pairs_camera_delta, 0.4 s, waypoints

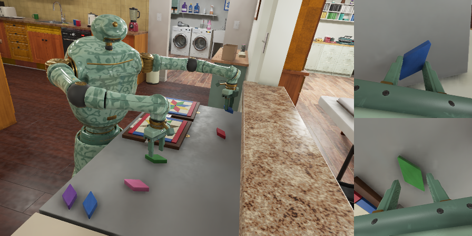R -88 139 955, -9 90 43, -61 29 -74, 53. L 321 -68 1404, -1 91 41, 71 -28 65, 40. Base. Camera 592, 8 -90 -43

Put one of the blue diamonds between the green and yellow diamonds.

R: position x=+0 y=+0 z=+0 | L: position x=-73 y=+3 z=-50 rotation rx=-2.7 ry=+21.1 rz=+10.1 grip=-10 | base forward=+0 left=+0 turn_left=+0.0
